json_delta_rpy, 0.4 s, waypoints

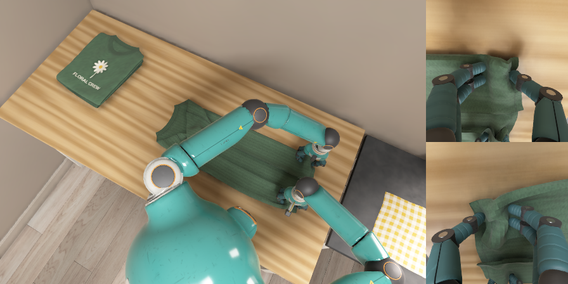R 396 -40 820, 0 0 -100, -37 93 0, 36, tips 0 -28 146, 12 25 146, -12 25 146. L 576 38 820, 1 0 -100, 38 -93 0, 36, tips 0 28 146, 12 -25 146, -12 -26 146. Base. Camera 21 -25 1958, 24 30 -92, 79 -62 0

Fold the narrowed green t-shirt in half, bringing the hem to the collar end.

{"right": {"position": {"x": -0.8, "y": 3.5, "z": -2.0}, "rotation": {"roll": -0.1, "pitch": 0.1, "yaw": 0.0}, "grip": 0.00, "thumb": {"thumb_x": 0.0, "thumb_y": 26.7, "thumb_z": -10.1}, "index": {"index_x": 0.0, "index_y": -20.4, "index_z": -6.5}, "middle": {"middle_x": 0.0, "middle_y": -20.4, "middle_z": -6.5}}, "left": {"position": {"x": -1.3, "y": 4.6, "z": -1.5}, "rotation": {"roll": 0.0, "pitch": 0.1, "yaw": 0.0}, "grip": 0.00, "thumb": {"thumb_x": 0.0, "thumb_y": -26.8, "thumb_z": -9.0}, "index": {"index_x": 0.0, "index_y": 20.0, "index_z": -5.9}, "middle": {"middle_x": 0.0, "middle_y": 21.4, "middle_z": -5.7}}, "base": {"forward": 0.0, "left": -0.1, "turn_left": 0.0}}
